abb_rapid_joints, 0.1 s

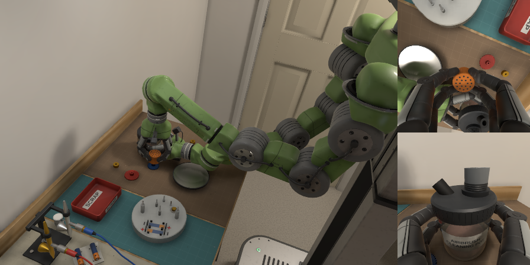R joints -36 -1 40 45 82 44 -10, 679 45 51, 99 -4 -12, -4 -100 0, 73, tips 18 -44 146, 18 45 147, -18 46 146, -18 -45 146. L joints -5 17 60 35 121 147 -35, 599 149 95, 0 0 -100, 95 32 0, 15, tips 19 15 145, 18 -16 145, -18 -16 145, -18 17 145. Torso joints 645. Base. Camera 264 901 828, 20 -77 -60, -93 -34 12
T_ROB_R: MoveAbsJ [-35.9,-1.2,40.2,44.8,81.6,43.9,-10.0], vmax, fine, tool0;
T_ROB_R: g_MoveTo 73.2;
T_ROB_R: Set_thumb [18.5,-44.0,146.3];
T_ROB_R: Set_index [18.4,45.2,146.6];
T_ROB_R: Set_middle [-18.4,46.2,146.4];
T_ROB_R: Set_ring [-18.4,-44.7,146.4];
T_ROB_L: MoveAbsJ [-5.4,17.4,59.5,35.5,121.0,146.7,-34.8], vmax, fine, tool0;
T_ROB_L: g_MoveTo 14.8;
T_ROB_L: Set_thumb [19.2,15.0,144.7];
T_ROB_L: Set_index [18.4,-15.8,145.1];
T_ROB_L: Set_middle [-18.4,-16.2,145.2];
T_ROB_L: Set_ring [-18.4,16.5,145.2];
Set_torso [644.6];
Set_base [0.0,0.0,0.0];

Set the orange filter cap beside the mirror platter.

T_ROB_R: MoveAbsJ [-36.0,-1.2,40.1,44.7,81.7,44.0,-10.0], vmax, fine, tool0;
T_ROB_R: g_MoveTo 58.0;
T_ROB_R: Set_thumb [18.4,-13.1,139.7];
T_ROB_R: Set_index [18.4,-0.8,133.7];
T_ROB_R: Set_middle [-18.4,0.3,134.5];
T_ROB_R: Set_ring [-18.4,1.5,133.4];
T_ROB_L: MoveAbsJ [-3.6,12.0,60.1,36.7,126.1,139.5,-50.2], vmax, fine, tool0;
T_ROB_L: g_MoveTo 0.0;
T_ROB_L: Set_thumb [17.7,-8.2,132.6];
T_ROB_L: Set_index [20.4,21.2,123.1];
T_ROB_L: Set_middle [-16.4,20.8,122.2];
T_ROB_L: Set_ring [-16.4,-21.5,122.2];
Set_base [0.0,0.1,0.0];
